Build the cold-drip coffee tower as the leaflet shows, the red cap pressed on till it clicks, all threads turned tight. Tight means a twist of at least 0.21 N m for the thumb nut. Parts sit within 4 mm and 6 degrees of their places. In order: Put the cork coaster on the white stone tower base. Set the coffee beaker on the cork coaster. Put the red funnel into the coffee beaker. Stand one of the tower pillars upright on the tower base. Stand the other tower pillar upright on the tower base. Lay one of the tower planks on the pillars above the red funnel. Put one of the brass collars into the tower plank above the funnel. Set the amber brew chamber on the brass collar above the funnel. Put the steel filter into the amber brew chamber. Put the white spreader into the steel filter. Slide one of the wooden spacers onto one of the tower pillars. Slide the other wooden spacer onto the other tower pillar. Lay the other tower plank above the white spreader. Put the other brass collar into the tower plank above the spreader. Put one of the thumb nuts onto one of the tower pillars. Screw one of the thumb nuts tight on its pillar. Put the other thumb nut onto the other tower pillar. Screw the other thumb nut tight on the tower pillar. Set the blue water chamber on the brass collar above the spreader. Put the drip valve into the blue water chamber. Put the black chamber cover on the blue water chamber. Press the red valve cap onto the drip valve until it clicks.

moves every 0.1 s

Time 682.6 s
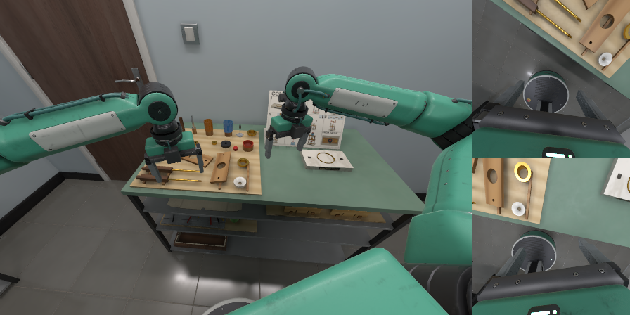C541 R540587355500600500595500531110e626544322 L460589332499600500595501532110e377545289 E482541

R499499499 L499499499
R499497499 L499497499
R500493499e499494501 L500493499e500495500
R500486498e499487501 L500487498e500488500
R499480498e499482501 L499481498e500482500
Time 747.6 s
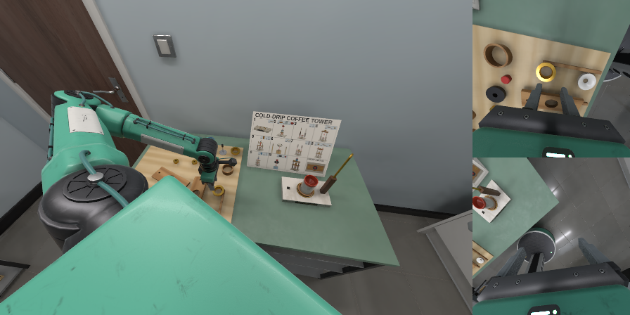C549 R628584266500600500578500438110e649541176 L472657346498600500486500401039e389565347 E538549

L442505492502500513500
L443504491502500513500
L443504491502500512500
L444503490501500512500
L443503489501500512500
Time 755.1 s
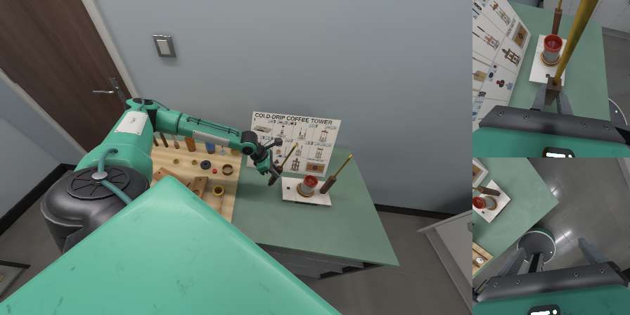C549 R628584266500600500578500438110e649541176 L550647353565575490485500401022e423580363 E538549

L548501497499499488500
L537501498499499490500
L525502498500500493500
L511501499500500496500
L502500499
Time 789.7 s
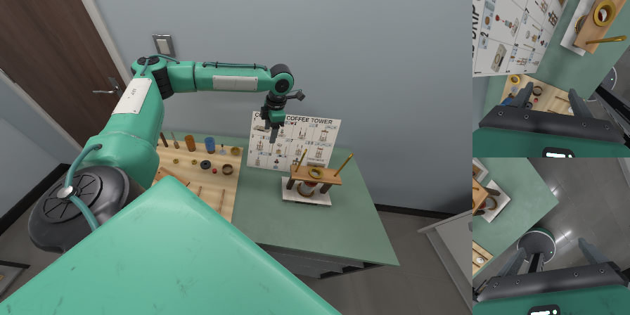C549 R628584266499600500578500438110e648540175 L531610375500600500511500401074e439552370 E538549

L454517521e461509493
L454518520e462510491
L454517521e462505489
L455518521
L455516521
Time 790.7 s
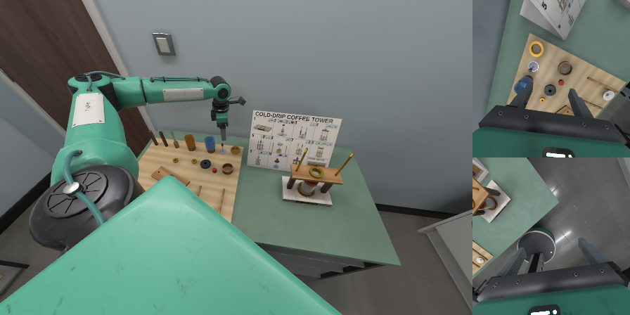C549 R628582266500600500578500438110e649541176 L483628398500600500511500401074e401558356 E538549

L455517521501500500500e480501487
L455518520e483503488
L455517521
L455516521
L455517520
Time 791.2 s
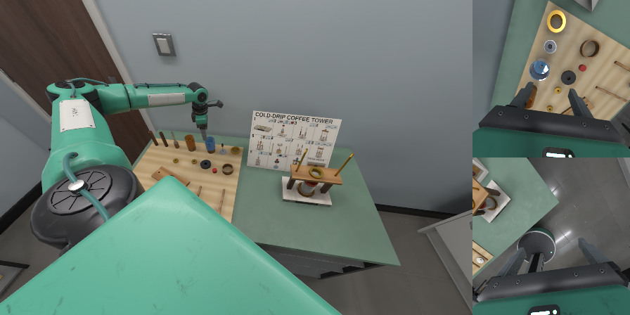C549 R628582266500600500578500438110e649540176 L458639410500600500511500401074e391559349 E538549

L456517521
L455517521501499500500
L456516521
L459515519
L467511514
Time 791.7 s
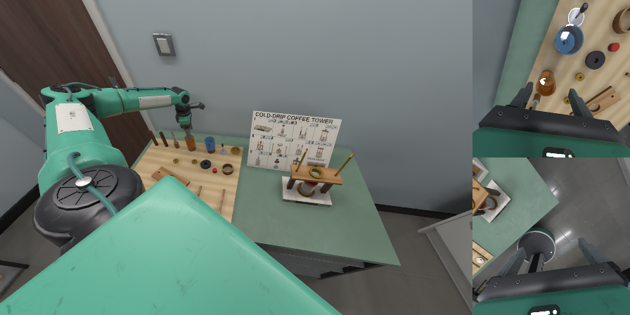C549 R628582266500600500578500438110e649540176 L436648421500600500512500401074e388560346 E538549

L478507509
L489503504
hold
L500498499
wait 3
L501499498
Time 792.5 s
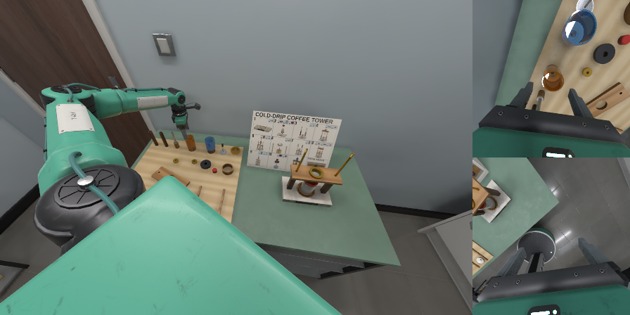C549 R628582266500600499578500438110e649540176 L431650423500600500512500401074e388561346 E538549

L502498498
hold
hold
hold
L502506498
L503513498
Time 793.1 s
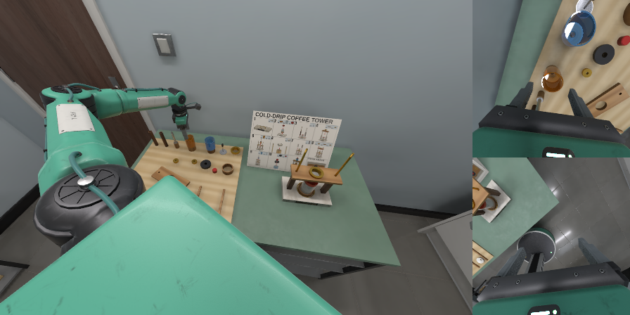C549 R628582266500600500578500438110e649540176 L432650423500600500512500401074e388561346 E538549

L503519498
L502521498
L501519498e509502508
L500513499
L500505500
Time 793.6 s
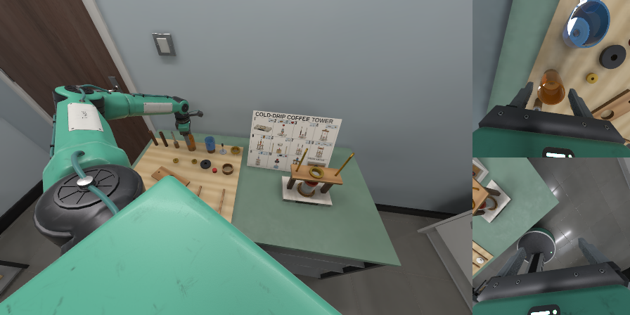C549 R628582266500600499578500438110e649540176 L433660423500600500512500401074e391562349 E538549

hold
hold
L500499498
L500499498500500500472
hold
hold
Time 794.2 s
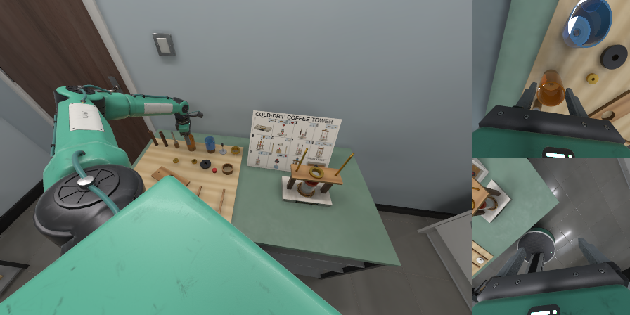C549 R628582266500600500578500438110e649540176 L433661423500600500512500401051e391562349 E538549

hold
hold
L500499499500500500494
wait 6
Re501495501 L500489499e500493502
L501477499
L503464498
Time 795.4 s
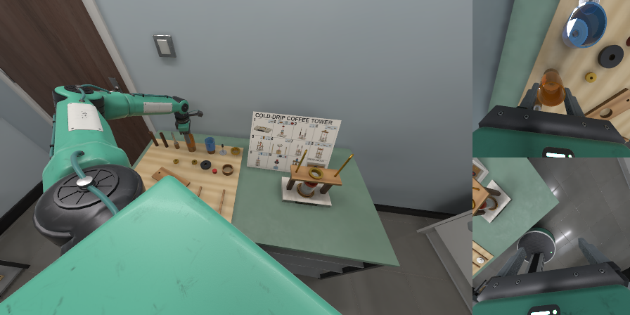C549 R628584266500600499578500438110e649541176 L433658423500600500512500401051e391562348 E538549

L506458495
L516456491
L527460485
L536465482
L541470479
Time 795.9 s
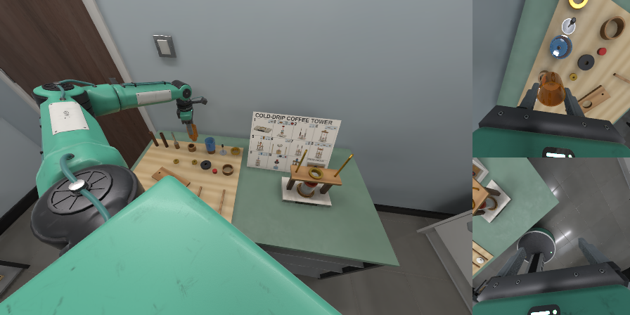C549 R629584266500600499578500438110e649541176 L444637417500600500512500401051e387558345 E538549

L543475478
L544477478
L545478477e514495513
L544480477e517495514
L545479477e519496516
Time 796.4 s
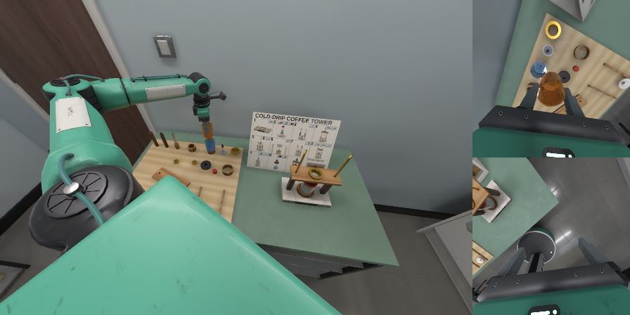C549 R628584266500600500578500438110e649541176 L467626406500600501512501401051e392557350 E538549

L546479477e523497516
L545479477e524495516
L545479477e527494517
L544479477e529493517
L544479477e531494517
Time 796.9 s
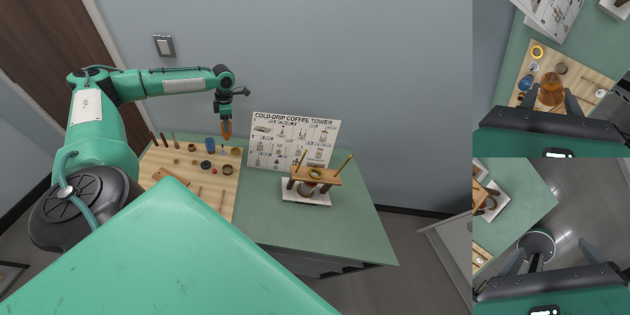C549 R628584266500600499578500438110e649541176 L492615394500600501512501401051e404554358 E538549

L543480477e532494516
L544480478e536492516
L544479478e538491515
L544480477e538490513
L544479477
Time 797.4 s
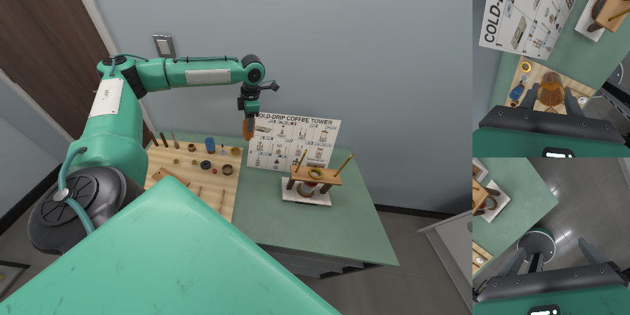C549 R628583266500600499578500438110e649540176 L516604382500600501512501401051e422549366 E538549

L544479478
L544479478
L544480478
L544480478e547486504
L544480478
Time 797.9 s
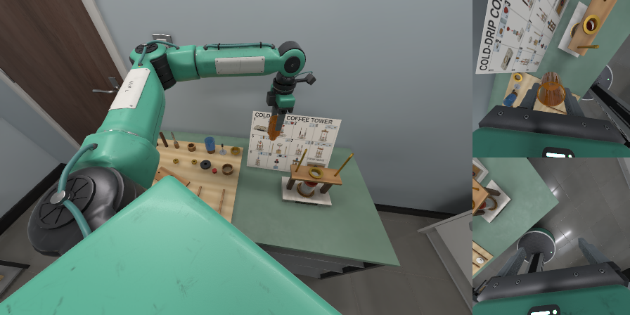C549 R628583266500600500578500438110e649540176 L537594372500600501512501401051e445543370 E538549

L544479477
L544480477
L544483478
L543487479e549490492
L539495480500501500500e544493491
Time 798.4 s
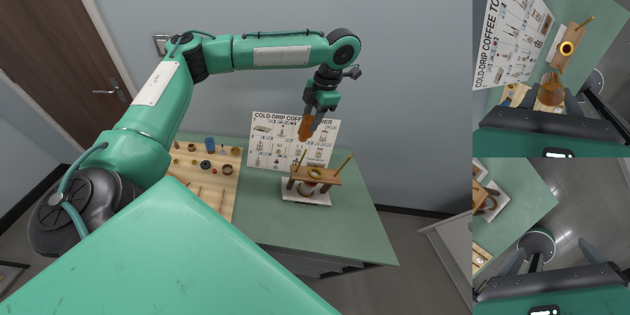C549 R628584266500600500578500438110e648541176 L564585359500600500512500401051e470537368 E538549

L533504483
L524519488
L516531492
L513542493
L514547492e518522497
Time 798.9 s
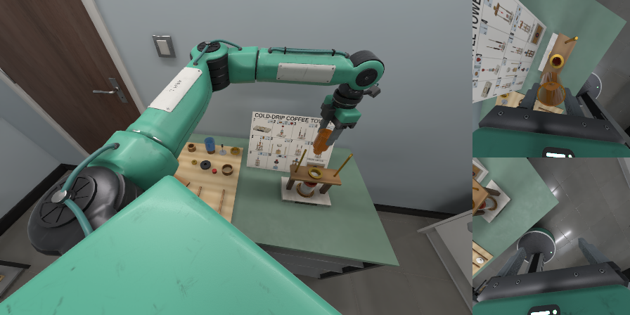C549 R628584266500600500578500438110e648541176 L577597352500600500512500401051e484543365 E538549

L515548492e518522496
L514544493e516524496
L510535493e513520496
L506523496e511512496
L502511498e505509498
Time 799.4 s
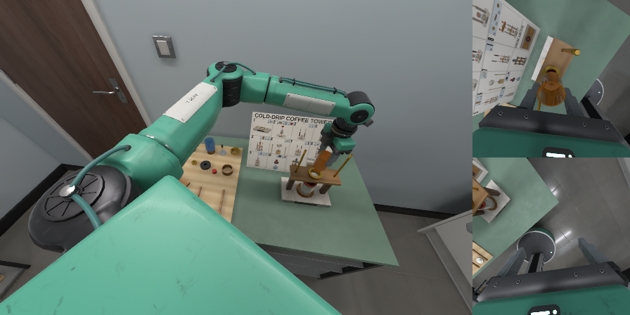C549 R628584266499600500578500438110e648541176 L584618349500600501511501401051e491553363 E538549

Le503505499
hold
hold
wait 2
L498498500
L497498501
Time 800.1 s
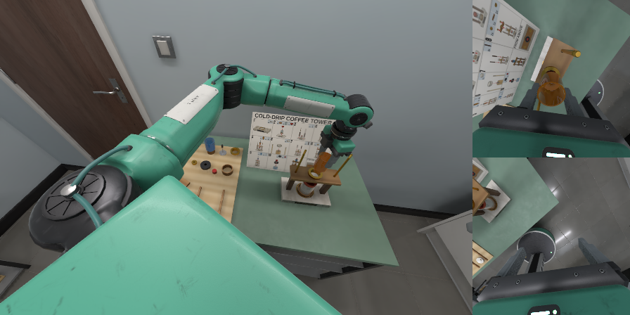C549 R628584266500600500578500438110e648541176 L584620349500600501511501401051e491554363 E538549

hold
hold
hold
L498500500
L498502500
L498504500500499499500
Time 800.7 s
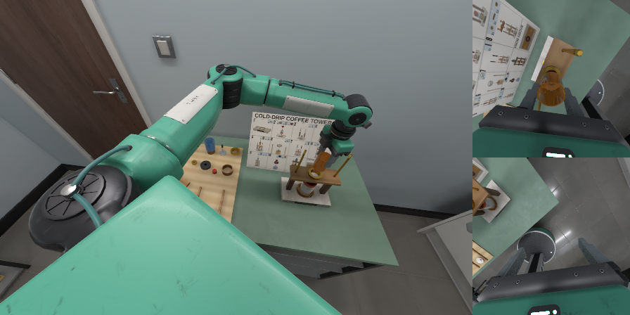C549 R628584266500600500578500438110e648541176 L584620349500600501511501401051e491555364 E538549

L499505499
L499505499
L498505500
L498505500
L498505500
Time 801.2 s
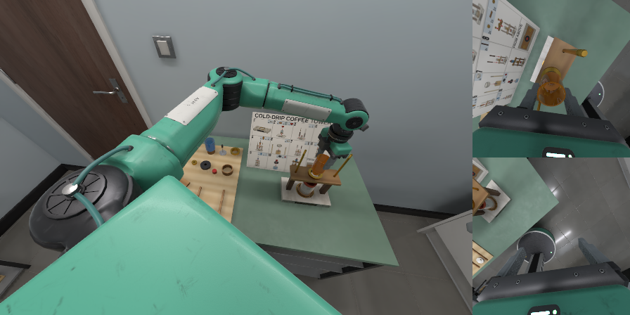C549 R628584266500600500578500438110e648541176 L584623349501600501512500401051e491556364 E538549

L499505500
L499505500
L498505499
L498504499
L498504500
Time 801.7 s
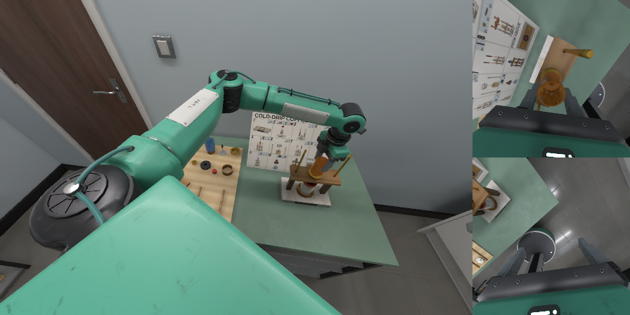C549 R628584266500600500578500438110e648541176 L584626349501600501512501401051e491558363 E538549

L499505500
L499505500
L499505500e502501499
L498504500
L498504499
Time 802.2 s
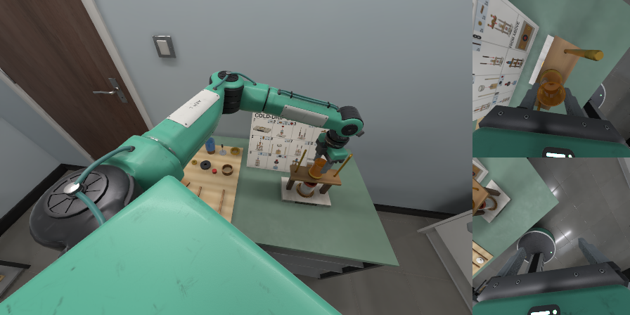C549 R628584266499600500578500438110e648541176 L584629349501600501512501401051e491559363 E538549

L498504499
hold
hold
L499499500
hold
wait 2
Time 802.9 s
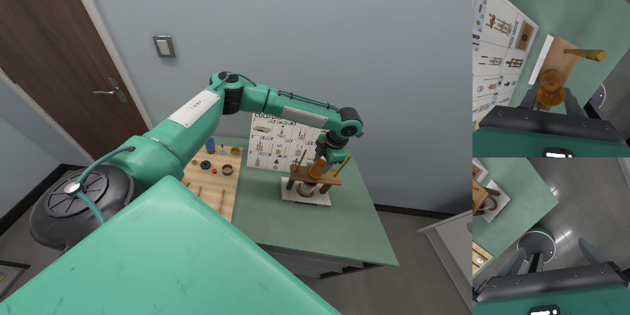C549 R628584266500600500578500438110e648541176 L584630349501600501512500401051e491559363 E538549

L498499499500500500514
hold
hold
L499493500
L499483501
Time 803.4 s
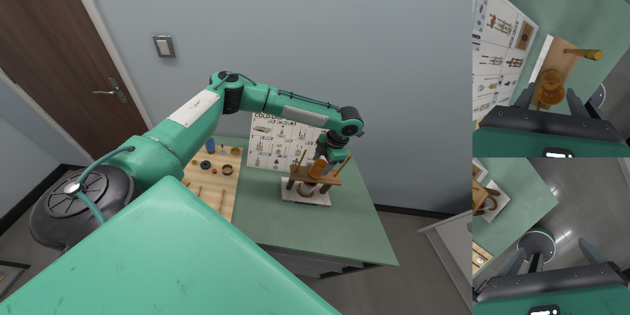C549 R628584266500600500578500438110e648541176 L584628349501600501512500401065e491559363 E538549

L496470502
L493458503500500500494
L484455508e485478505
L475457514500500500488e477477507
L468465518e471481508
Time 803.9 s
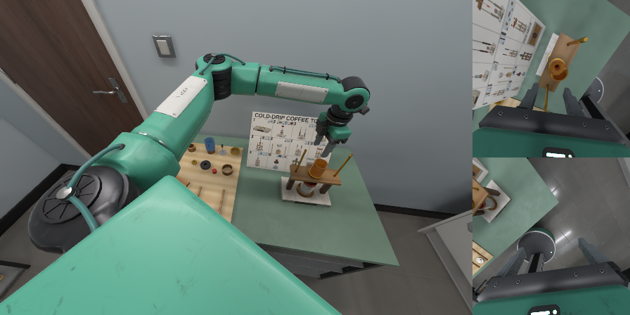C549 R628584266499600500578500438110e648541176 L577607354501600501512501401052e484548366 E538549

L466472520499500500493
L463482522
L458492525500500500493
L455503527
L455513527e458508505
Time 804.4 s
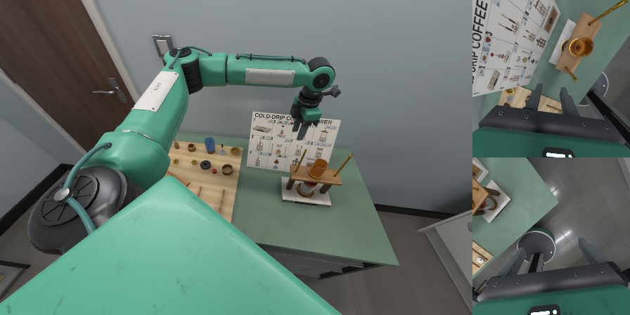C549 R628584266499600500578500438110e648541176 L558602365501600500512500401038e463546370 E538549

L456520526e461510503
L459524525e464511501
L460528524e465512499
L460528524
L460526524
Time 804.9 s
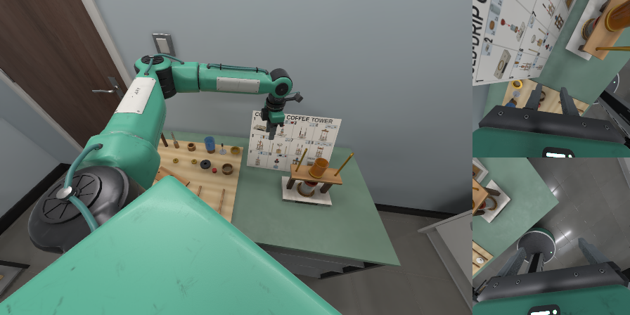C549 R628582266500600500578500438110e648540176 L534615381501600500512500401038e441551370 E538549

L460526524
L460528524
L460528524e474508494
L460528524
L460527525
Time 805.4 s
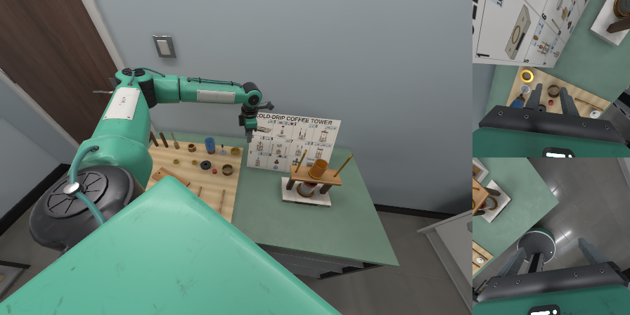C549 R628584266500600500578500438110e649541176 L512633395501600500512500401038e425558367 E538549

L460528524
L461527524
L460527524
L461527525e488505495
L462526524
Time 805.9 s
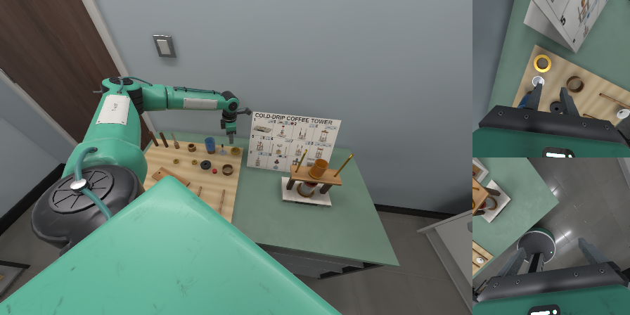C549 R628584266500600500578500438110e649541176 L492648408501600500512500401038e414562363 E538549

L463525523
L468522519
L477515514
L486508508501500501500
L494502502
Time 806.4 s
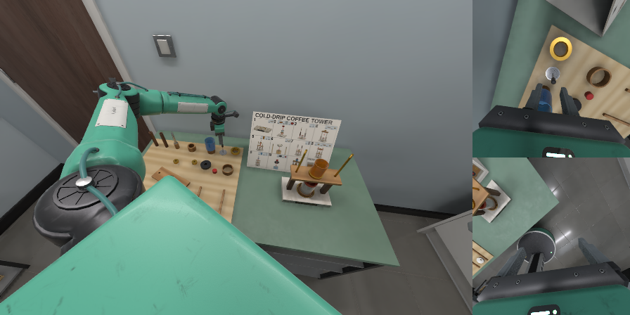C549 R628584266500600500578500438110e649541175 L479657416500600500512500401038e411566361 E538549

hold
hold
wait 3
L501499498
hold
hold
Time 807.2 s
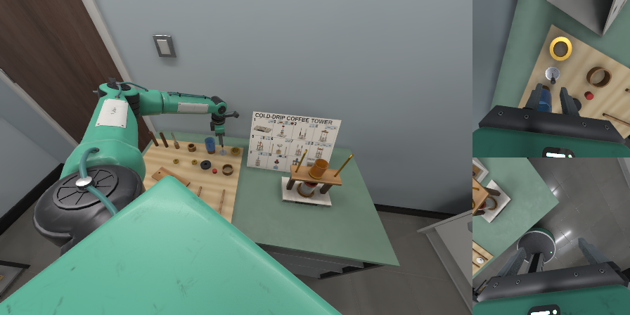C549 R628584266500600500578500438110e649541176 L479657416500600500512500401038e411566361 E538549

L501501499
L503509498
L504517497
L503520497
L501519498
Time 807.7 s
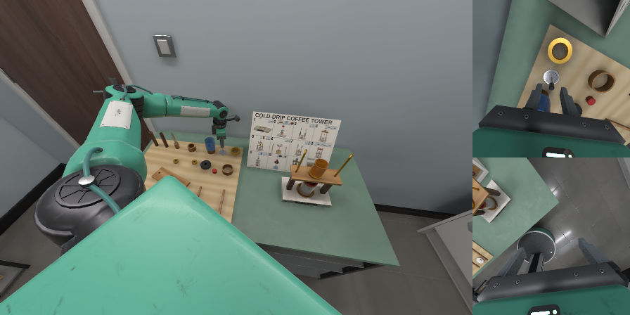C549 R628584266500600500578500438110e649541176 L480663415500600500512500401038e413568362 E538549

L500511499
hold
hold
hold
L500499499500501499470
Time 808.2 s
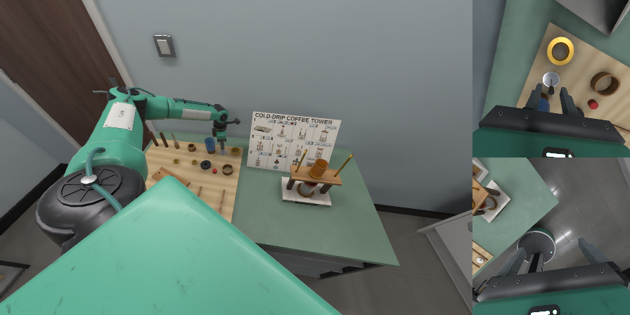C549 R628584266500600500578500438110e649541176 L480666415500600500512500401038e414570362 E538549

hold
L500499499500500500500
hold
hold
hold
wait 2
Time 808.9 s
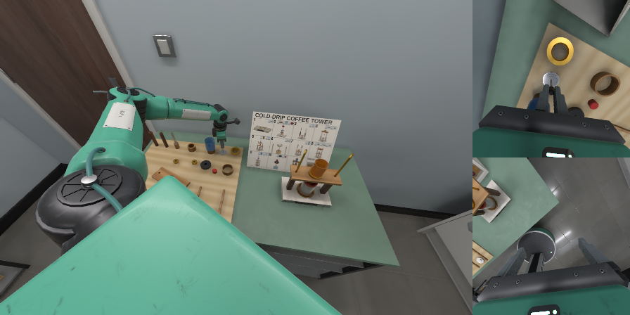C549 R628584266500600500578500438110e649541176 L481666415500600500512500401011e414570362 E538549

L500489499e501495501
L500481499e498491500
L502479497e498491500
L506481494
L514480490
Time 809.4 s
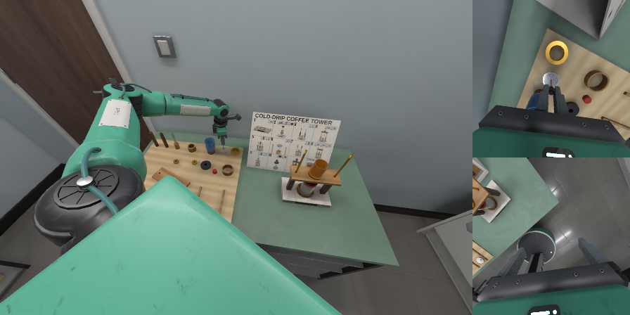C549 R628584266500600500578500438110e649541176 L483658414500600500512500401011e413567362 E538549

L520478486
L526471483
L528464481
L530459480
L529459479e512486506
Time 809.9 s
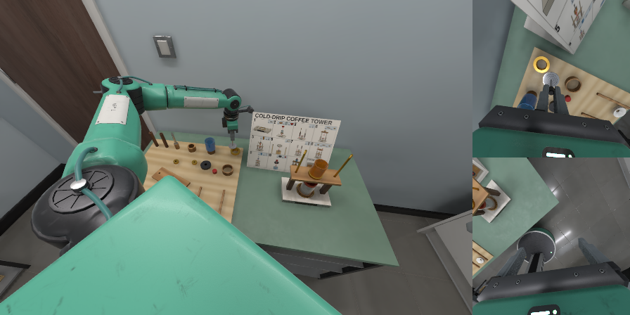C549 R628584266500600499578500438110e649541176 L497641405500600500512500401011e415562363 E538549

L530461479
L532463479
L534464477
L535466476
L535468476
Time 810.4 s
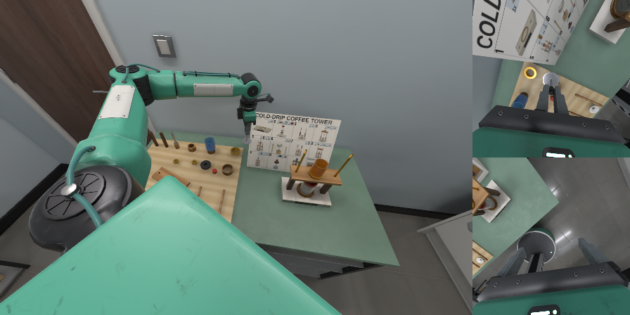C549 R628584266500600500578500438110e649541176 L515621393500600500512500401011e423556366 E538549

L537470476e531487508
L537472476
L538472475
L539471474
L537472475
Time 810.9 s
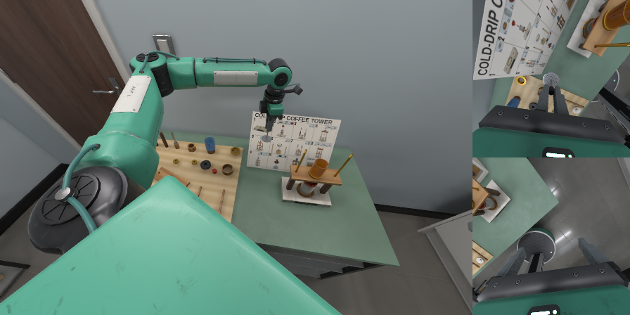C549 R628584266500600500578500438110e649540176 L536606380500600501512500401011e440549370 E538549

L537472475e537485502
L537472475
L537471475
L538472475
L539475475
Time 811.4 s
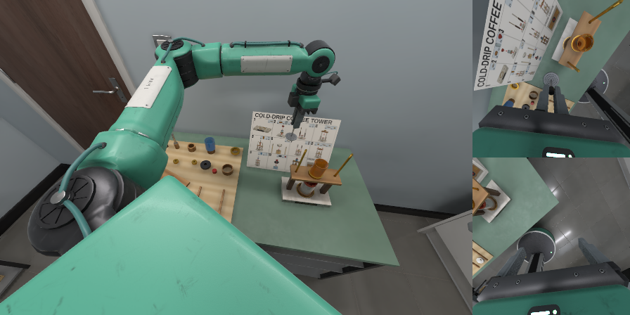C549 R628584266500600500578500438110e648541176 L556591367500600500512500401011e460542370 E538549

L540480474e543488493
L539489475e545490491
L538500475e543496490
L530513480e535505492
L523522485e525514495
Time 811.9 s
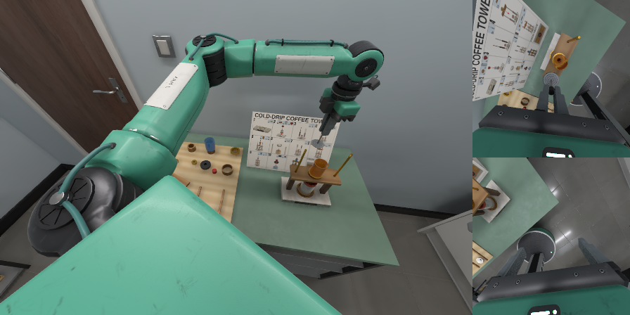C549 R628584266499600500578500438110e648541176 L576592354500600501512501401011e480539366 E538549

L519532487e525517495
L518536487
L515531489
L511520492
L504510496500500500500
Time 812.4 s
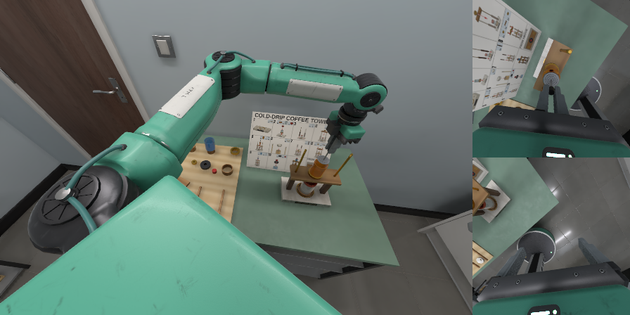C549 R628584266499600500578500438110e648541176 L584607349500600500512500401011e490547363 E538549

hold
hold
hold
L499499499
hold
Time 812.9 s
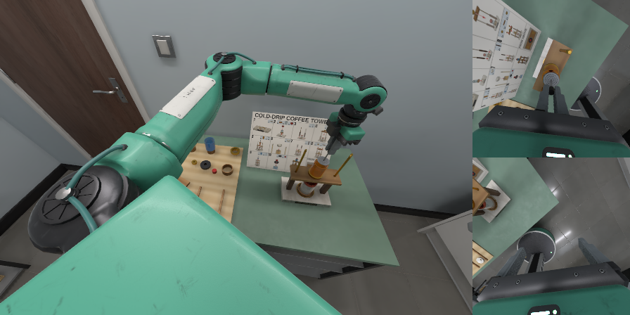C549 R628584266500600500578500438110e648541176 L585607349500600500512500401011e491547363 E538549

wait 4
L497499501
hold
hold
hold
L498500500
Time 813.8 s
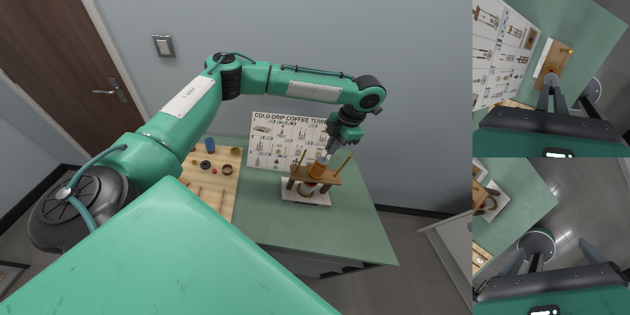C549 R628584266500600500578500438110e648541176 L584607349500600500512500401011e491547363 E538549

L498503499
L498505499
L498505499
L498504500
L499504500
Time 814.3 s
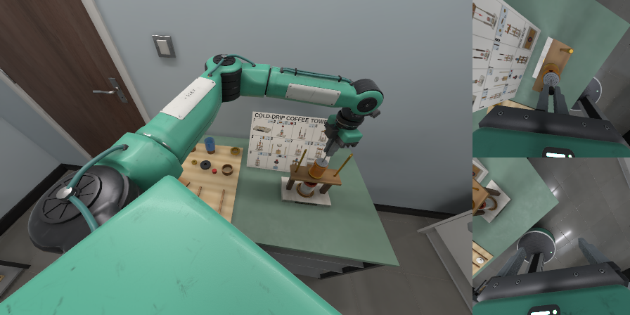C549 R628584266500600500578500438110e648541176 L584610349500600500512500401011e491549363 E538549

L499505500
L498505500
L498505500
L498505500
hold
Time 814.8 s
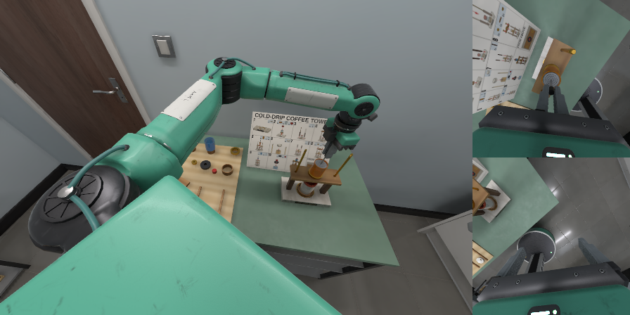C549 R628584266500600500578500438110e648541176 L584613349500600500512500401011e491550363 E538549

hold
hold
L499508499
L499517499
L498523500e504510499
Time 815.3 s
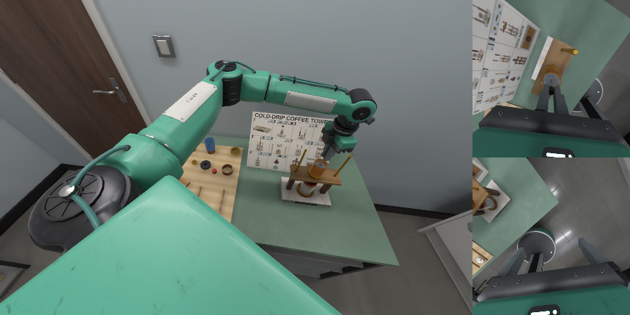C549 R628584266500600500578500438110e648541176 L584617349500600500512500401011e491553364 E538549

L498523500
L498518500
L499510500
L499503500
hold
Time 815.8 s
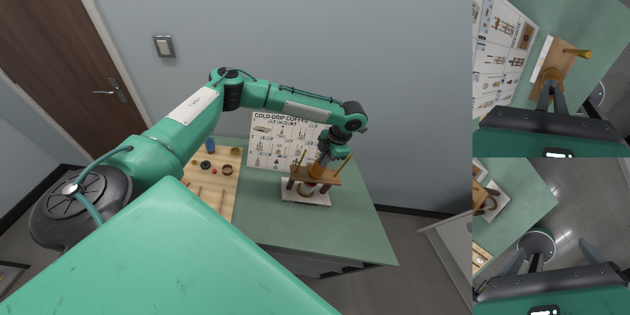C549 R628584266500600500578500438110e648541176 L584625349500600500512500401011e491556363 E538549

hold
hold
L498499500500500500510
hold
hold
hold
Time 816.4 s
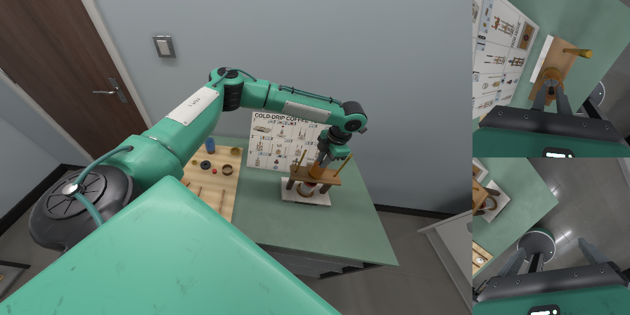C549 R628584266500600500578500438110e648541176 L584625349500600500512500401021e491556363 E538549

L499494499
L499486499
L498478499
L497473500
L492469498500500500514
